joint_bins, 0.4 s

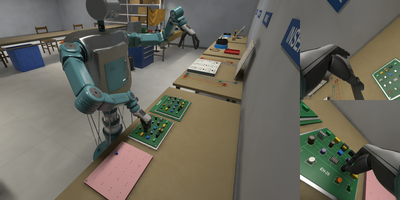R joints 71 31 -116 114 14 -76 110, 403 -109 36, 4 0 -100, 100 -1 4, 0, tips 15 40 125, 17 51 126, 6 44 71. L joints 78 60 -33 109 70 -105 34, 471 349 449, 0 0 -100, -100 0 0, 96, tips 15 12 123, 21 -106 124, 4 -106 125. Torso joints 386. Base. Camera 754 -714 682, -40 75 -53, 88 48 1

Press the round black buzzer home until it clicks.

125 126 123 121 123 133 133 0 128 128 128 128 128 128 128 128 128 128 127 127 127 127 129 128 255 128 128 128 128 128 128 128 128 128 129 128 128 128
